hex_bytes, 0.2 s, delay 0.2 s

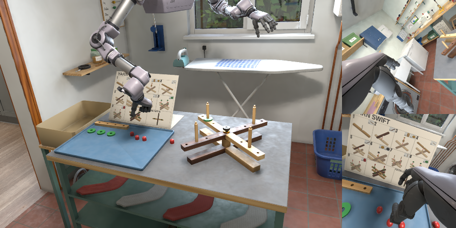R -208 565 1289, -29 94 15, 54 3 84, 32, tips 15 14 110, 24 79 112, 5 43 74, -11 40 66, -27 38 59. L 511 255 1614, 32 91 -27, -27 36 89, 96, tips 15 12 123, 26 -105 124, 5 -106 125, -16 -106 122, -40 -102 103. Base. Camera 691, -3 41 91, 100 7 0

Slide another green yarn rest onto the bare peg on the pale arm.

98A76C9AD88F7EB6B3AA2800800800800800800800800800800800800800800800800800800800800800000800800800800800800800800800800800800800800800800800800
